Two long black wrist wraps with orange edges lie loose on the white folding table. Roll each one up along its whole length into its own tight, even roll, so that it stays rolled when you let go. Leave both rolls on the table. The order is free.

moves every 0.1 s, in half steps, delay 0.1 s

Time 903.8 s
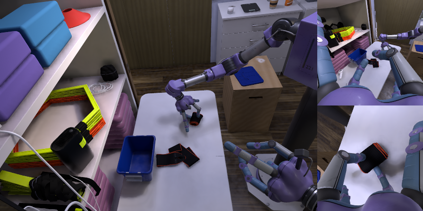C544 R520772504544588484418547532043t500469678i639500663m500531678r357500661 L548647348446519582560440553024t500522679i646500657m500478679r354500657

R506504498505500514500i497500503m500493497r506500505
R504504498503500508500t500504498i493500506m500493497r508500506
R502504500500500504500i493500505m500496499r508500506
R500502500500500502500t500501500m500499500
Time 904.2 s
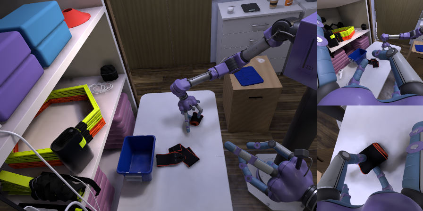C544 R521773504532594488413535534034t500472677i637500665m500526676r363500665 L549647348446519582560440553024t500522679i646500657m500478679r354500657

Rt500500501m500501501
Ri503500498r497500498
Rt500499501i506500496m500502501r495500496
Ri508500494m500502501r493500495
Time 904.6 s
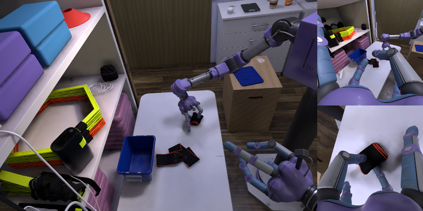C544 R521773504532594488412534534034t500472677i628500672m500526676r370500671 L548647348446519582560440553024t500522679i646500657m500478679r354500657

Rt500499501i507500494m500502501r493500495
Rt500499501i507500495m500502501r492500494
Ri508500494m500502501r493500494
Ri509500493r495500495
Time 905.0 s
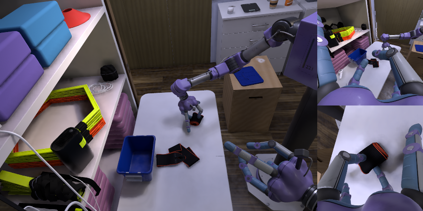C544 R521773504532594488412534534038t500471678i633500668m500528677r363500666 L548647348446519582560440553024t500522679i646500657m500478679r354500657

Ri507500494r495500496
R500498500r497500497
R498494502500500498500t500498500i504500497m500502500r493500494
R496490502498500494500t500494500i505500496m500506501r494500495
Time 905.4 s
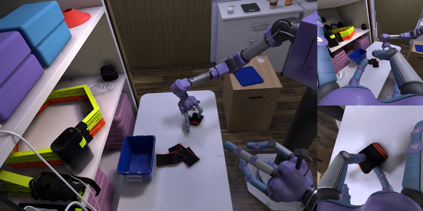C544 R521773504532594488412534534040t500471679i640500663m500530678r360500663 L548647348446519582560440553024t500522679i646500657m500478679r354500657

R494488500495500490500t500493500m500507500
R494480500495500492500i503500497m500505500
R496474502m500503500
R498464504502500506500t500502499m500497499
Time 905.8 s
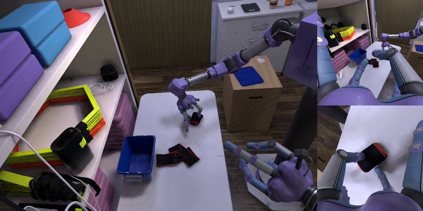C544 R520770504536592486414539533052t500464679i644500660m500536678r355500658 L548647348446519582560440553024t500522679i646500657m500478679r354500657

R502456504507500515500t500506498i500500499m500492497r502500501
R508462505500486520500t500510500i503500497m500491500r499500499
R511474509482464524500t500500501m500499500
R511486513470446524500t500498501m500503502
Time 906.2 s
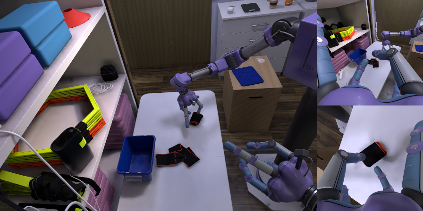C544 R520762505528595489410530531042t500469677i640500662m500530677r359500662 L549647348446519582560440553024t500522679i646500657m500478679r354500657

R511490515466442525500t500504501m500497501
R511492513466442525500t500504500m500497501
R511492513468444525500t500505500m500496500
R509494513470446522500t500502499m500498499
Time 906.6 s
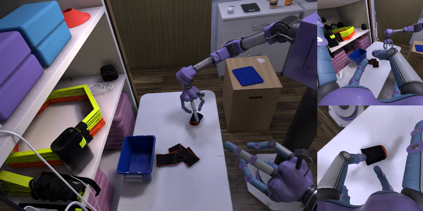C544 R523759507517596477402514487038t500472679i642500661m500529679r356500660 L548647348446519582560440553024t500522679i646500657m500478679r354500657

R509496513470448520500t500505498i502500498m500494497r500500499
R509498513470450520500t500501499i504500496m500498499r498500498
R507498513472452522500t500503499i502500498m500494498r499500499
R505500514472452522500t500505498i499500501m500492497r502500502
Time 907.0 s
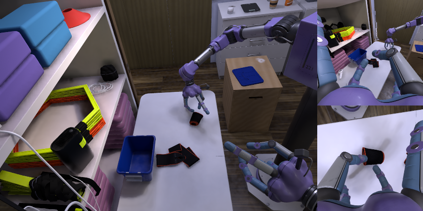C544 R525758509514592462414492449030t500476677i641500662m500525677r359500662 L548647348446519582560440553024t500522679i646500657m500478679r354500657

R507502513472450520500i495500504m500492496r506500505
R507504513472450520500t500497502i502500498m500504503r499500499
R507506513470448522500t500497502i507500494m500504503r494500494
R509508513468442527500t500495502m500507504r492500493
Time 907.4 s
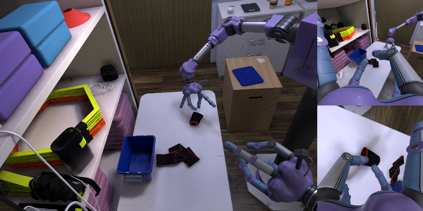C544 R527758511515586451437471428019t500480676i638500665m500518674r362500665 L548647348446519582560440553024t500522679i646500657m500478679r354500657

R511510513464436529500t500498501r491500492
R511512513462432529500i502500498
R509518513468448525500r495500496
R509526511479482518500
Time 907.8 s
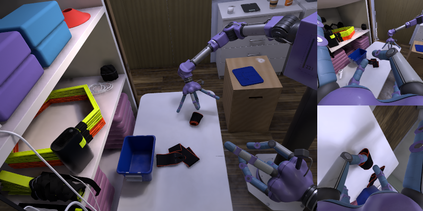C544 R529760514526574438486440421031t500474679i645500658m500525678r356500659 L548647348446519582560440553024t500522679i646500657m500478679r354500657

R509528511491510509500i502500498r500500499
R509524511494518504500i503500497
R507516508496516502500
R504508504r499500500
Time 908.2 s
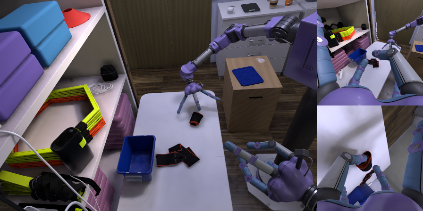C544 R531765516521569431494431428032t500474679i643500660m500526679r355500658 L548647348446519582560440553024t500522679i646500657m500478679r354500657

Ri504500496
hold
hold
R496500498500500502500t500497500m500503500
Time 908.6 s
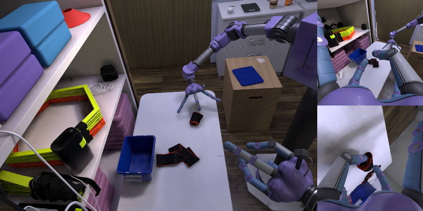C544 R531766516518569430492430429032t500474679i643500660m500526679r353500657 L548647348446519582560440553024t500522679i646500657m500478679r354500657

R492502495500502504500t500494500m500506500
R491508489502504504500
R491512485502506504500t500495500m500506500
R489512483500504506500t500496500m500505500
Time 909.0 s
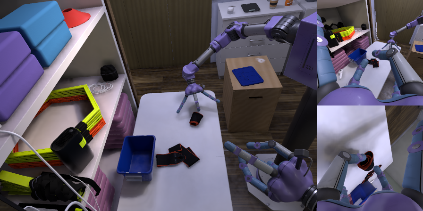C544 R530767515516570430492430429041t500469679i643500660m500530678r354500658 L548647348446519582560440553024t500522679i646500657m500478679r354500657

R488512479500504506500t500496500m500505500
R488512475500506504500
R488508473500508502500
R488504473500512500500
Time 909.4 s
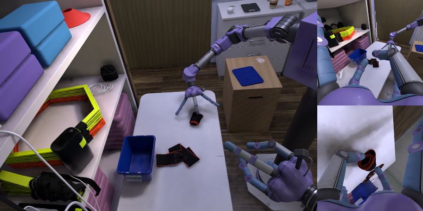C544 R527769511511571430492430429051t500465679i643500660m500535678r354500658 L548647348446519582560440553024t500522679i646500657m500478679r354500657

R488502471500514500500
R488500475500514500500
R490498479500514500500
R493498485500510500500
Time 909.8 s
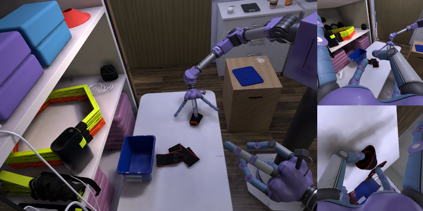C544 R524770505505571429486430430052t500464679i643500660m500536679r354500658 L548647348446519582560440553024t500522679i646500657m500478679r354500657

R495496490500506502500
R498496494
R500498498500502500500
hold
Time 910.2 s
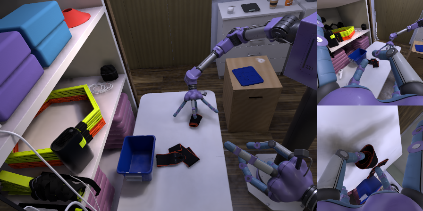C544 R523769503501571429483430430052t500464679i643500660m500536679r354500658 L548647348446519582560440553024t500522679i646500657m500478679r354500657

hold
hold
R502498504496502500500
R500494506494504500500
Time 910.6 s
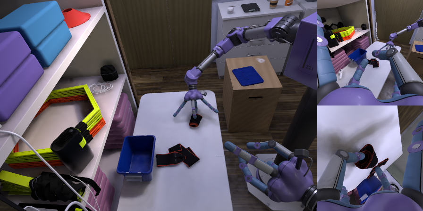C544 R523769502500571429482430431052t500464679i643500660m500536679r354500658 L548647348446519582560440553024t500522679i646500657m500478679r354500657

R498494502494506500500
R496494494494508500500
R495498488496510500500
R495500484498508500500
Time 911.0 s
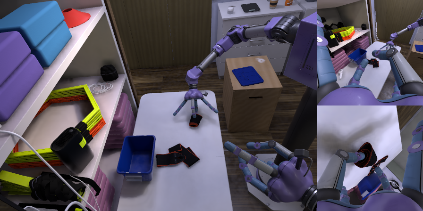C544 R523768502496567426478427435052t500464679i643500660m500536679r354500658 L548647348446519582560440553024t500522679i646500657m500478679r354500657

R495500484500506500500
R495498486500506500500
hold
hold
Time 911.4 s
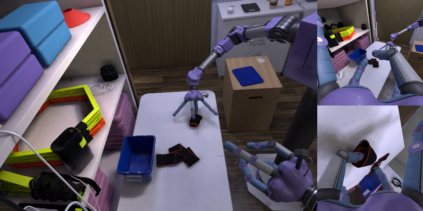C544 R521768499493567426475427436052t500464679i643500660m500536679r354500658 L548647348446519582560440553024t500522679i646500657m500478679r354500657

hold
R498502504498502498500t500502499i502500498m500498499
R498504506494502498500t500505498i499500500m500494498r502500502
R500504506494502498500t500505500i503500497m500496500r500500499
R500504506494502498500t500503501i504500496m500492501
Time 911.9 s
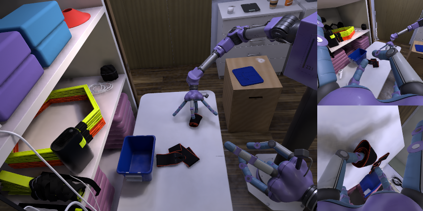C544 R521768500492566425474426438049t500466678i642500661m500534678r355500658 L548647348446519582560440553024t500522679i646500657m500478679r354500657

R501504508494502496500t500502501m500498501
R501504508492504497500t500504500m500496500
R500502506494504498500t500505500m500495500
R500504506494502498500t500505500m500496500
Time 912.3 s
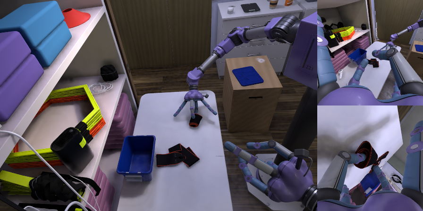C544 R521769501492563422472424441040t500470679i641500662m500529679r359500662 L548647348446519582560440553024t500522679i646500657m500478679r354500657

R500504506494502498500t500504500m500496500
R500504506494502496500t500505500m500495500
R500504506494502496500t500505500
R500504506494502498500t500505500m500495500
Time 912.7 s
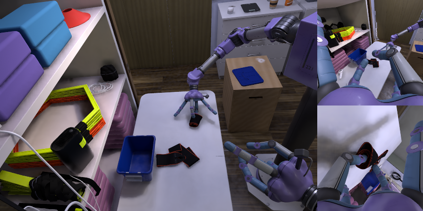C544 R521769502492559419469422446028t500477679i641500662m500524679r360500662 L548647348446519582560440553024t500522679i646500657m500478679r354500657

R503504508496502498500t500505500m500495500
R502504506t500505500m500495500
R502504506t500505500m500495500
R502504506t500505500m500494500
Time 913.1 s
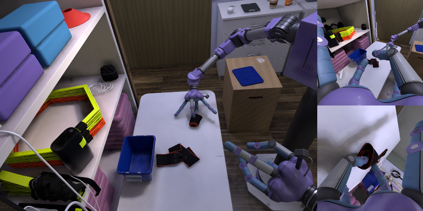C544 R522770504491556418468420449018t500482679i641500662m500519679r360500662 L548647348446519582560440553024t500522679i646500657m500478679r354500657

Rt500505500m500494500
R500502502t500505500m500494499
Rt500506500m500492499
Rt500506499m500491498
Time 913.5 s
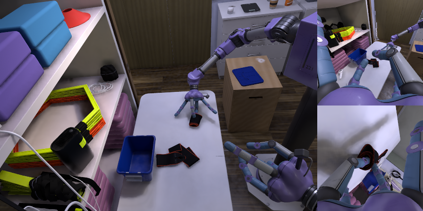C544 R522771504491556418468420449008t500488680i641500662m500515681r360500662 L548647348446519582560440553024t500522679i646500657m500478679r354500657

Rt500508499m500492498
Rt500507496i504500496m500489494r495500496
Rt500511494i501500499m500483491r498500499
Rt500511494i496500503m500481490r504500503
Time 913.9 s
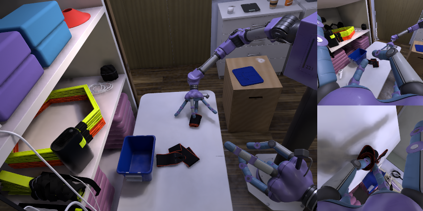C544 R522771505491556418468420449006t500490681i641500662m500516683r359500662 L548647348446519582560440553024t500522679i646500657m500478679r354500657

Ri494500505r508500507
Ri494500505r508500506
R500494500498498504500i496500503r508500506
R498484500499494508500i497500502
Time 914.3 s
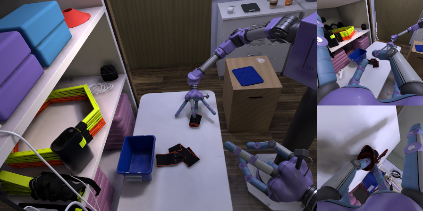C544 R522771505491556418468420449005t500491681i633500668m500515683r364500666 L548647348446519582560440553024t500522679i646500657m500478679r354500657

R494472496497490512500r502500501
R489458493493486519500i498500501
R483450487492482523500i498500501
R479448484492482525500i497500502
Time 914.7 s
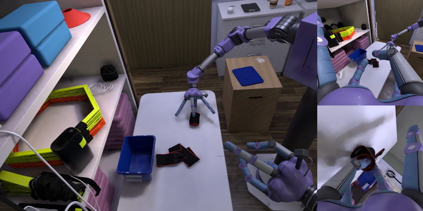C544 R521766504492554416476417449005t500491681i630500670m500515683r373500672 L548647348446519582560440553024t500522679i646500657m500478679r354500657

R472448478492482525500i496500502
R466448475492484525500i496500502r495500497
R462448471492484525500
R457450469490486525500i496500502
